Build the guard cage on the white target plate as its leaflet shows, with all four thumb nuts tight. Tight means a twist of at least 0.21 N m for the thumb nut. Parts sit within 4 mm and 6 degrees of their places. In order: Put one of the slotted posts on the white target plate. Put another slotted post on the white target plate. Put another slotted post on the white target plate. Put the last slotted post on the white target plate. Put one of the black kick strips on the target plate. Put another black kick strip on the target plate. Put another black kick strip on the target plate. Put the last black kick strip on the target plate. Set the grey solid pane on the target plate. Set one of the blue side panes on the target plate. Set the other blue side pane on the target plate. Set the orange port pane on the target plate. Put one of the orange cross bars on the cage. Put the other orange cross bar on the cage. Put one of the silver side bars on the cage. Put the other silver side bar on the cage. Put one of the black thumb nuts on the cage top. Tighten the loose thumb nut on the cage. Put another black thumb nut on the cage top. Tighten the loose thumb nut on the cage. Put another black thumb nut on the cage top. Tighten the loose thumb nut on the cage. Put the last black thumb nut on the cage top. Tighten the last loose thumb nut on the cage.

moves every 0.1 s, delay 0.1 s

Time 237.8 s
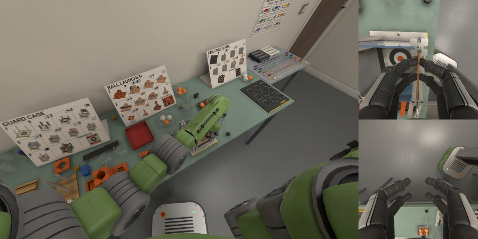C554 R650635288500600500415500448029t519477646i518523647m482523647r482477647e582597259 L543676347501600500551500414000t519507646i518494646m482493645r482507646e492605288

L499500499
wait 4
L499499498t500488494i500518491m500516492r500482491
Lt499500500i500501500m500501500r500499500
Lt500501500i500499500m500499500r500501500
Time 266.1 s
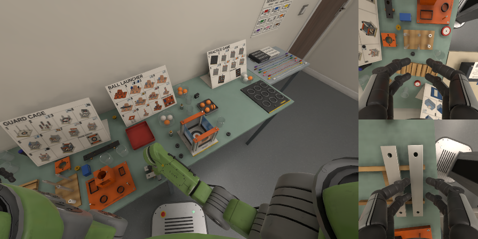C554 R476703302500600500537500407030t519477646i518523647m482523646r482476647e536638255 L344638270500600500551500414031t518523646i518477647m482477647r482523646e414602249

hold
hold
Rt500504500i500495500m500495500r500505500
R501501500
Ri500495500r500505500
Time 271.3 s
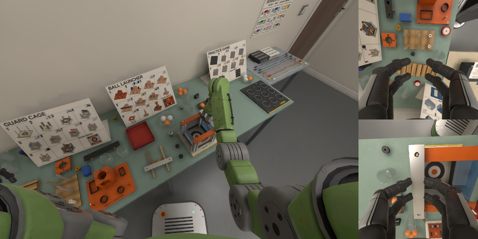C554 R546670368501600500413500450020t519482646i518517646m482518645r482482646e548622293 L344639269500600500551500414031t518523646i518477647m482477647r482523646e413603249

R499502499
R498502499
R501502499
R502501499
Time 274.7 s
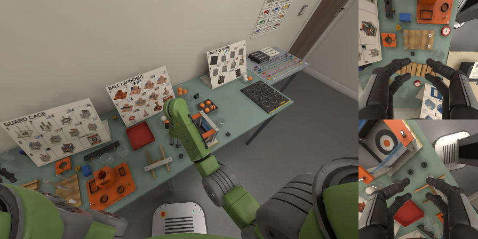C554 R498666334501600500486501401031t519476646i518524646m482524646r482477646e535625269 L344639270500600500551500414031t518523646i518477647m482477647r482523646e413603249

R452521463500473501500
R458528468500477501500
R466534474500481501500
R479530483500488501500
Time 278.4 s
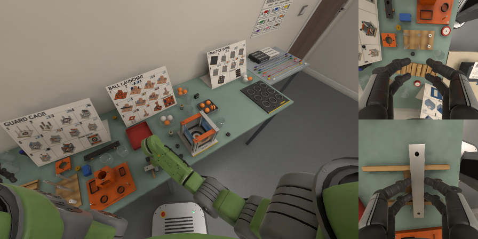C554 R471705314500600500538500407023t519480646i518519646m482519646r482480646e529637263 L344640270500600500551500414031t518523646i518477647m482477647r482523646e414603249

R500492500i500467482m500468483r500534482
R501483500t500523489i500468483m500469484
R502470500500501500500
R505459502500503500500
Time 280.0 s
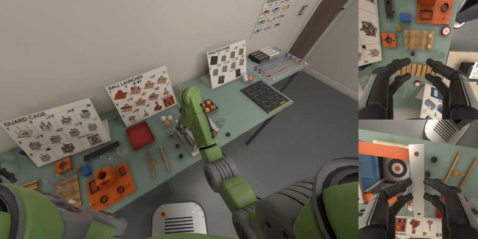C554 R512664348499600499420499440019t519482645i518517646m482517645r482482646e537625278 L344640270500600500551500414031t518523646i518477647m482477647r482523646e413603249

R510504506501508499500
hold
hold
hold
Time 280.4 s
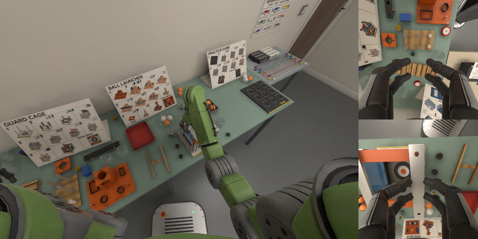C554 R516665351500600500414500449019t519482645i518517646m482517645r482482646e538626281 L344639269500600500551500414031t518523646i518477647m482477647r482523646e413603249

hold
R501500500
R500501500500501500500
R500502499
R501504498e501499500
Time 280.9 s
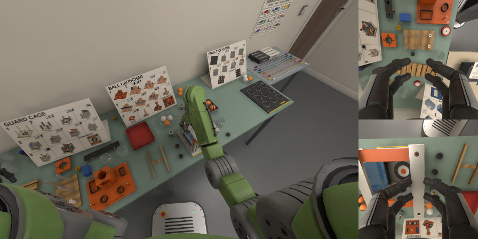C554 R516666351500600500414500450019t519482645i518517646m482517645r482482646e538626281 L344639270500600500551500414031t518523646i518477647m482477647r482523646e413603249

R501505498e501499499
R501505499e501501500
R501505499e500503501
R501504499e501502500
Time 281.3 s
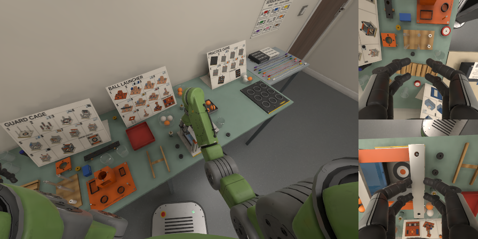C554 R516669351500600500413500450019t519482645i518517646m482517645r482482646e538627280 L344640270500600500551500414031t518523646i518477647m482477647r482523646e414604249

R502504499
R503503499
R501502499500500501500
R499501499
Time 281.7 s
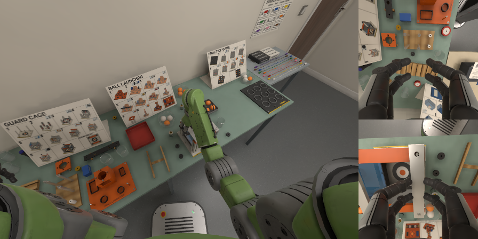C554 R516670351500600500413500450019t519482645i518517646m482518645r482482646e538628280 L344640270500600500551500414031t518523646i518477647m482477647r482523646e413603249

R500502499
R502502499
hold
hold
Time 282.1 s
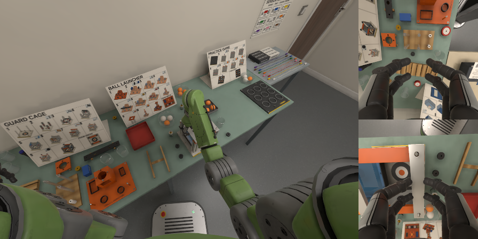C554 R516671351500600500413500450019t519482645i518517646m482518645r482482646e539628280 L344640270500600500551500414031t518523646i518477647m482477647r482523646e413603249

hold
R501501499
R501502499
R501502499
hold
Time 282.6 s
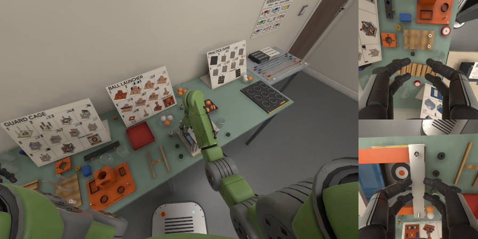C554 R516672351500600500413500450019t519482645i518517646m482518645r482482646e539629280 L344640270500600500551500414031t518523646i518477647m482477647r482523646e413603249

hold
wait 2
R501499499t500512495i500483493m500483493r500518493
Rt500499500i500499500m500499500r500501500
Ri500501500m500501500r500499500
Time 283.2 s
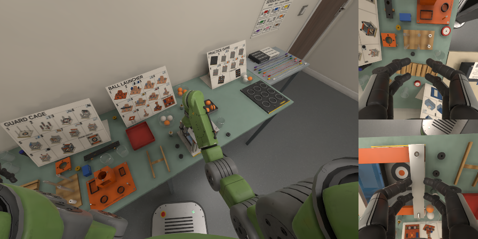C554 R516672351500600500413500450020t519481646i518518646m482518646r482482646e539629280 L344640270500600500551500414031t518523646i518477647m482477647r482523646e413603249

R501499499t500499500i500501500m500501500r500499500
Rt500499500i500501500m500501500r500499500
R501498499t500498500i500502500m500502500r500498500
R501490499
R501482498500497500500
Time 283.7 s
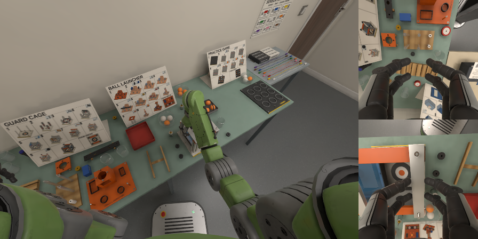C554 R516672351500600500413500450026t519479646i518520646m482521646r482479646e539629280 L344640270500600500551500414031t518523646i518477647m482477647r482523646e413603249

R500479495500489500500t500499500i500502500m500502500r500498500
R498482491500479500500i500502500m500502500
R497489487500467500500t500499500i500502500m500502500r500498500
R496497484500457500500i500502500
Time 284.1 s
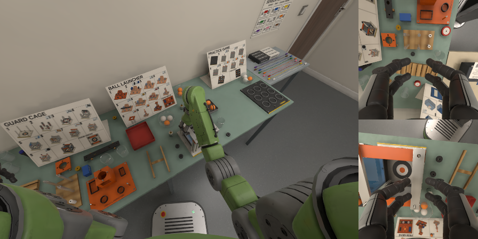C554 R515664349500600500423500436029t519477646i518522646m482523646r482477646e538625279 L344640270500600500551500414031t518523646i518477647m482477647r482523646e413603249

R496501482500453500500t500499500
R496502481500452500500
R495501482500452500500
R495501482500452500500
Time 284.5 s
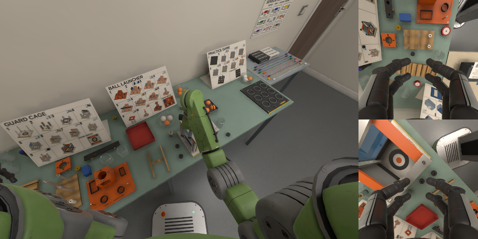C554 R513664342500600500480500402032t519476646i518524646m482524646r482476646e539623272 L344640270500600500551500414031t518523646i518477647m482477647r482523646e413603249

R496501481499453500500
R496501482500453500500
R495501482500452500500
R495502481500452500500
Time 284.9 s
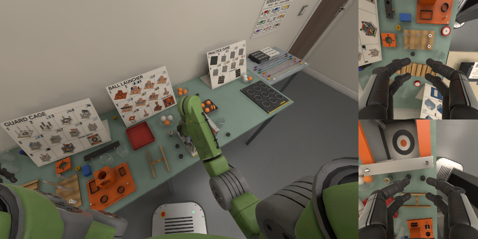C554 R510664335500600500550500413032t519476646i518524646m482524646r482476646e541620266 L344640270500600500551500414031t518523646i518477647m482477647r482523646e413603249

R496502481500452500500
R496504482500452500500
R496514482499454500500
R496527483500457500500
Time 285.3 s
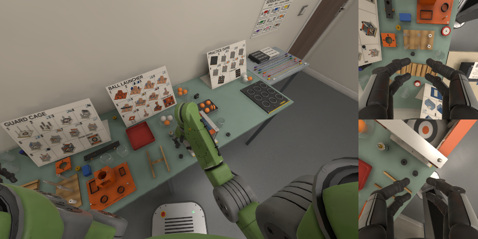C554 R508665328500600500592500461032t519476646i518524646m482524646r482476646e542618259 L344640270500600500551500414031t518523646i518477647m482477647r482523646e413603249

R497540487500466500500
R498546491500477500500
R500537495500488501500
R501524498
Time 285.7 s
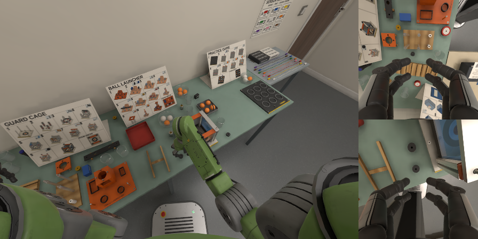C554 R506679322501600500598499517032t519476646i518524646m482524646r482476646e544623255 L344640270500600500551500414031t518523646i518477647m482477647r482523646e413603249

R501511499
hold
hold
hold
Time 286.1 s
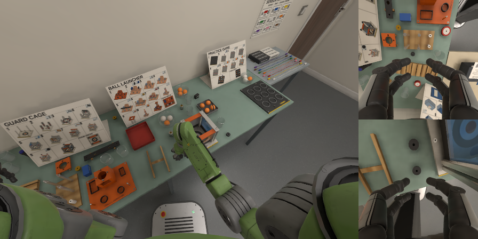C554 R506688321500600500597500524032t519476646i518524646m482524646r482476646e544625254 L344640270500600500551500414031t518523646i518477647m482477647r482523646e413603249

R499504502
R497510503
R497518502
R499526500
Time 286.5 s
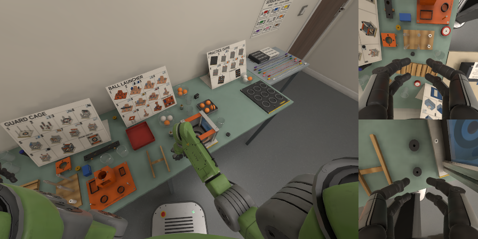C554 R505690322500600500597500524032t519476646i518524646m482524646r482476646e544626255 L344640270500600500551500414031t518523646i518477647m482477647r482523646e413603249

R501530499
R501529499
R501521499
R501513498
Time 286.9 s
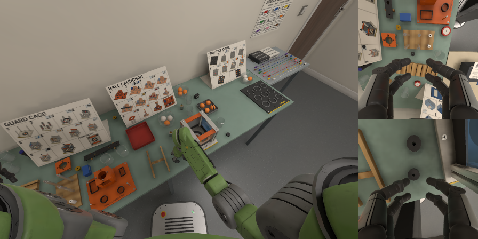C554 R505701322501600499597499524032t519476646i518524646m482524646r482476646e543630256 L344640270500600500551500414031t518523646i518477647m482477647r482523646e414603249

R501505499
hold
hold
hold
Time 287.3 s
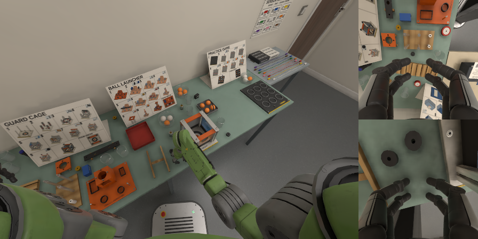C554 R505706322500600500597500524032t519476646i518524646m482524646r482476646e543631256 L344640270500600500551500414031t518523646i518477647m482477647r482523646e413603249

hold
R501490499
R500478500
R493463503
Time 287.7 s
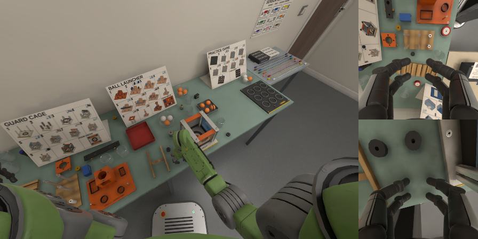C554 R505705322500600500597500524032t519476646i518524646m482524646r482476646e543631256 L344640270500600500551500414031t518523646i518477647m482477647r482523646e413603249

R483454507
R468461514
R457476519
R463493516
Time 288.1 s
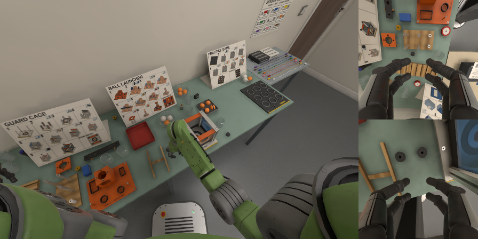C554 R497688326500600500597500524032t519476646i518524646m482524646r482476646e539626261 L344640270500600500551500414031t518523646i518477647m482477647r482523646e413604250

R477505510
R490507504
hold
hold
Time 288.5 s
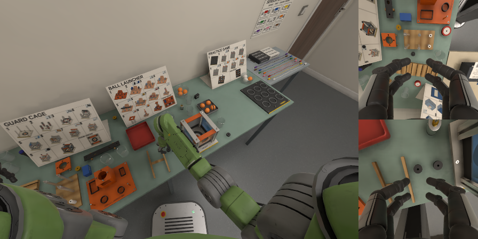C554 R486688330501600499597499524032t519476646i518524646m482524646r482476646e532624268 L344640270500600500551500414031t518523646i518477647m482477647r482523646e414603249

hold
hold
hold
hold
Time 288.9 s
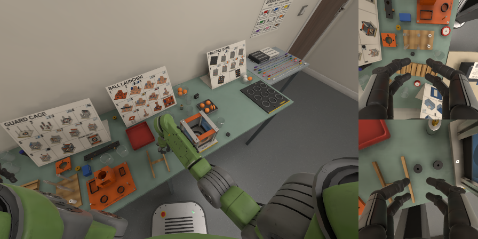C554 R485688331500600500597500524032t519476646i518524646m482524646r482476646e531624269 L344640270500600500551500414031t518523646i518477647m482477647r482523646e413603249

R501501499
R501500499
hold
hold
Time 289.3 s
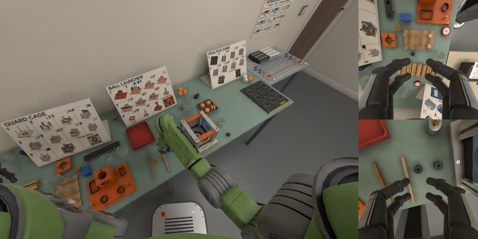C554 R485689330500600500597500524032t519476646i518524646m482524646r482476646e532624269 L344640270500600500551500414031t518523646i518477647m482477647r482523646e414603249

hold
R500504504
R500510507
R500518506
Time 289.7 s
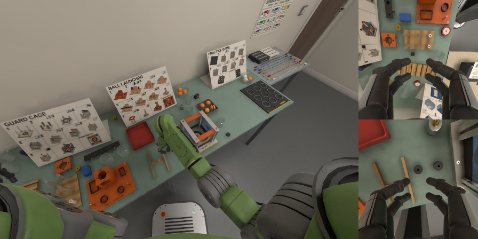C554 R485689331500600500597500524032t519476646i518524646m482524646r482476646e531624270 L344640270500600500551500414031t518523646i518477647m482477647r482523646e414603249

R501526502
R501529499
R501528499
R501521498
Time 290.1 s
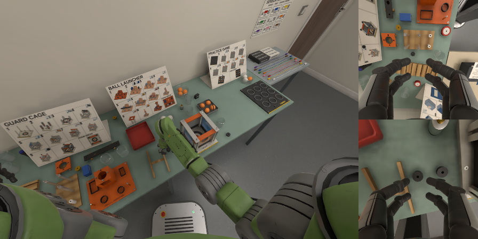C554 R485700333501600499597499524032t519476646i518524646m482524646r482476646e530627271 L344640270500600500551500414031t518523646i518477647m482477647r482523646e414603249

R501513499
R501506499
Rt500500501
hold
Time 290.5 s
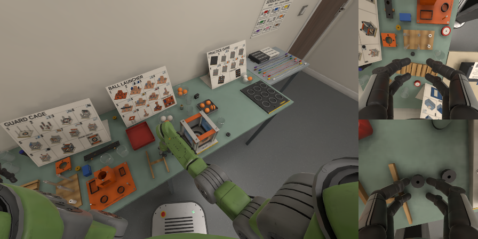C554 R485707333501600500597500524032t519476646i518524646m482524646r482476646e530629272 L344640270500600500551500414031t518523646i518477647m482477647r482523646e414603249

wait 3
R501499499
hold
R501499498
hold
hold
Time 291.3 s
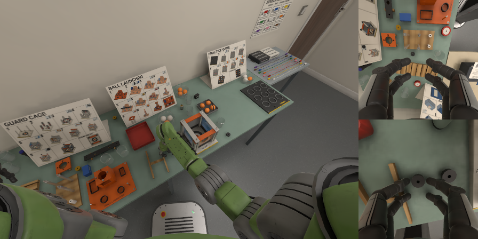C554 R485706333500600500597500524032t519476647i518524646m482524646r482476646e530629272 L344640270500600500551500414031t518523646i518477647m482477647r482523646e414603249

hold
Rt500506500i500495501m500495501r500505501
R501500500i500490501m500491501r500510501
Rt500506500i500495500m500496500r500505500
R501500499t500501500i500499500m500494500r500506500
Rt500510496i500487494m500489495r500511495
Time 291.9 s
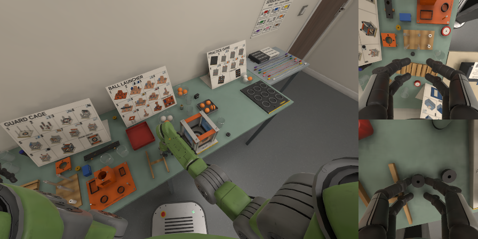C554 R485706333500600500597500524023t519480647i518520648m482518647r482483647e530629272 L344640270500600500551500414031t518523646i518477647m482477647r482523646e414603249

Rt500517493i500475489m500478490r500522490
Rt500520491i500470486m500476487r500524487
R501498499t500518492i500473488m500485493r500514493
R501492499t500519492i500474489m500488494
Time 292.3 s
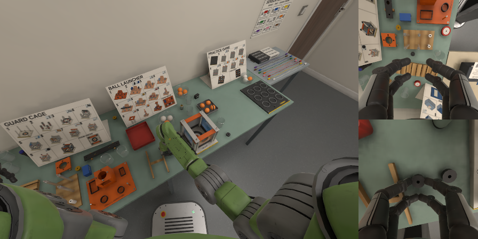C554 R485707333500600500597500524020t519482646i518518646m482506642r482495642e530629272 L344640270500600500551500414031t518523646i518477647m482477647r482523646e414603249

R502483499t500518493i500475490m500489495r500511495
R502468500t500517493i500476490
R504455500m500490495r500510495
R511449499500498500500t500516494i500476491m500491496r500509496
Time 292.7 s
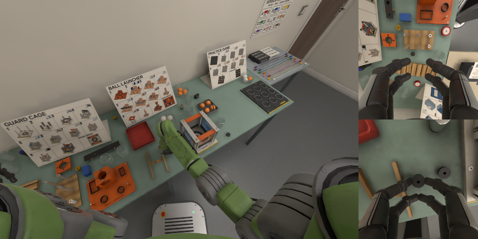C554 R485699333500600500597500524020t519483646i518519646m482506642r482494642e531627270 L344640270500600500551500414031t518523646i518477647m482477647r482523646e414603249

R520448499500496500500t500515494i500477491
R530448499499495499500i500478491m500492496r500508496
R538450499499494499500m500492497r500508497
R546457499499492499500t500514495i500479492m500493497r500507497
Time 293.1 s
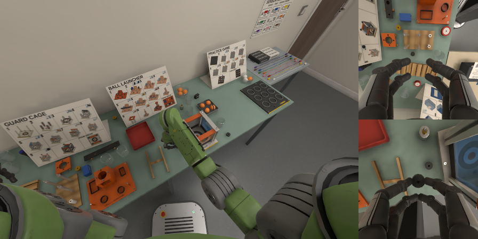C554 R493677333500600501596500528020t519482646i518519647m482506642r482494642e535621267 L344640270500600500551500414031t518523646i518477647m482477647r482523646e414603249

R553466498499491499500e517487490
R557479498499490499500i500480492e517497489
R555492499499490499500m500494497r500506497e514500490
R542502499499493499500t500513495i500481493m500494498
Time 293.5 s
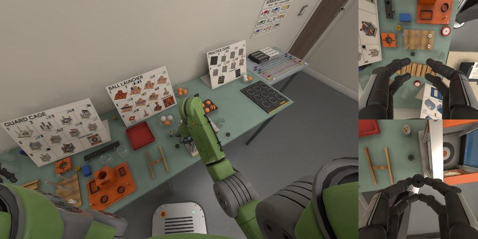C554 R514662332499600501591501541020t519482647i518519647m482506642r482494643e543616262 L344640270500600500551500414031t518523646i518477647m482477647r482523646e413603249

R527506499499495499500m500495498r500505498
R514505499i500482493
Rt500512495
Rm500495498
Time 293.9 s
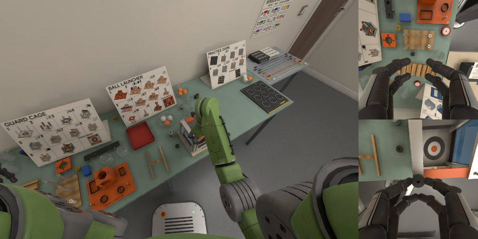C554 R527664332499600500588501548020t519482647i518519647m482506643r482494643e546617259 L344640270500600500551500414031t518523646i518477647m482477647r482523646e413604249

hold
hold
R501501499
R501502499
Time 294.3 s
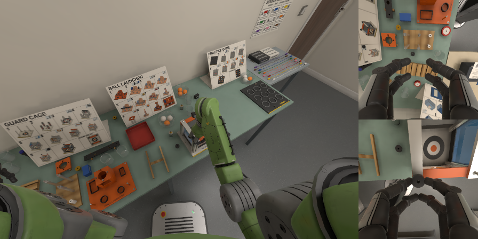C554 R527664332500600500588500548021t519482647i518519647m482506643r482494643e546617259 L344640270500600500551500414031t518523646i518477647m482477647r482523646e413604249

R501503499
R501503499
R501504499
R501504499
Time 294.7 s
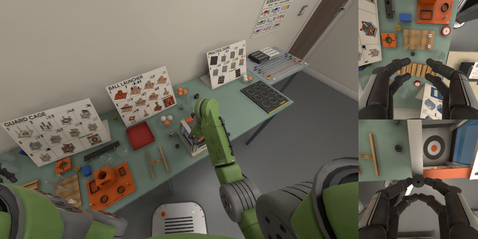C554 R527665332500600500588500548021t519482647i518519647m482506643r482494643e546617259 L344640270500600500551500414031t518523646i518477647m482477647r482523646e413604249

R501504499
R501505499
R501504499t500513495i500481493m500494497r500506497
R502504499
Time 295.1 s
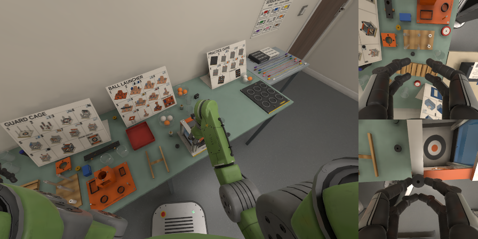C554 R527667332500600500588500548021t519482646i518519647m482506643r482494643e546619259 L344640270500600500551500414031t518523646i518477647m482477647r482523646e413604249

hold
hold
hold
R502501499
R501501499500502500500
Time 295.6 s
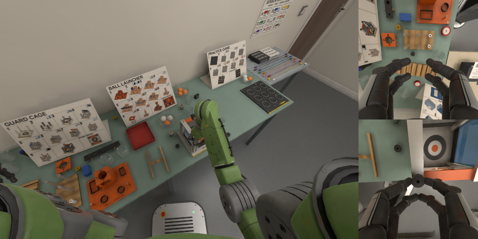C554 R527668332500600500588500548020t519482647i518518647m482506643r482494643e546619259 L344640270500600500551500414031t518523646i518477647m482477647r482523646e414604249

R500501498500511500500
R498501497500523500500
R496501497500538500500
R493501498500551500500
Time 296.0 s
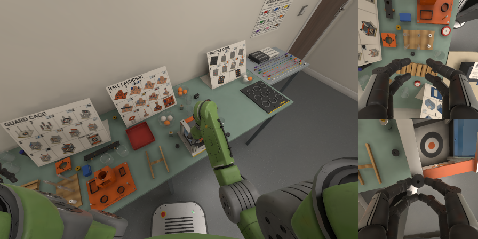C554 R526668332500600500597500525020t519482647i518518647m482506643r482494643e546620259 L344640270500600500551500414031t518523646i518477647m482477647r482523646e414604249

R492501500500556500500
R492501502499557500500
R493501504499557500500
R494500505500558500500
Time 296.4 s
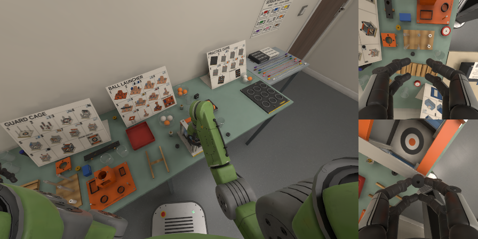C554 R522668333500600500584500446020t519482646i518518647m482506643r482494643e545624261 L344640270500600500551500414031t518523646i518477647m482477647r482523646e413604249

R496500507500558500500
R498501508500557500500
R499500508500556500500e497505511
R501500508500556501500e498501509
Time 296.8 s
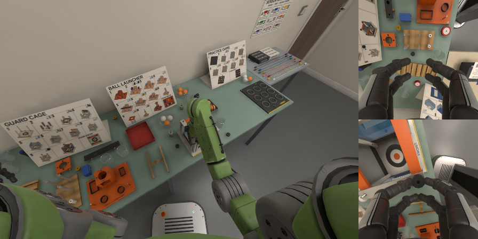C554 R520668336501600500514500401020t519482646i518519647m482506643r482494643e543628265 L344640270500600500551500414031t518523646i518477647m482477647r482523646e414604249

R504500509501557501500e499499507
R505500508501557500500e499499507
R507500507500557500500e500500506
R509500506500557500500e501500504
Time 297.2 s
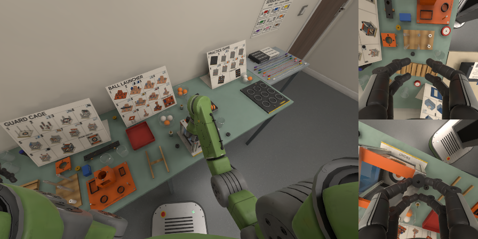C554 R521668340500600500434500424020t519483646i518519647m482506643r482494643e542627269 L344639270500600500551500414031t518523646i518477647m482477647r482523646e413603249

R509500504500556500500e502501502
R510500502501556500500e502500500
R511500500501556500500e503500498
R511500498500556500500e503501497
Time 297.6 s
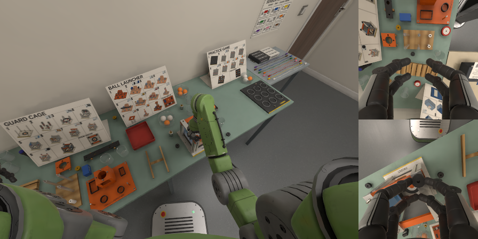C554 R525668341500600500400500500020t519483646i518519647m482506643r482494643e543627270 L344639270500600500551500414031t518523646i518477647m482477647r482523646e413603249

R510500496500556500500e503502496
R509500495500557500500e503501494
R508500493500557500500e503501494
R507500492500556500500e502501492
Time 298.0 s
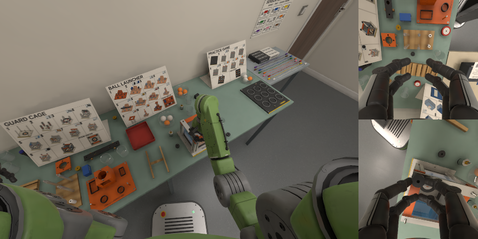C554 R528668339500600500434500575020t519482646i518519647m482506643r482494643e545628268 L344640270500600500551500414031t518523646i518477647m482477647r482523646e413603249

R505499491501556499500e502500492
R503499490500556499500e501502492
R501500490500557500500e501504492
R500500491500553500500e500506494
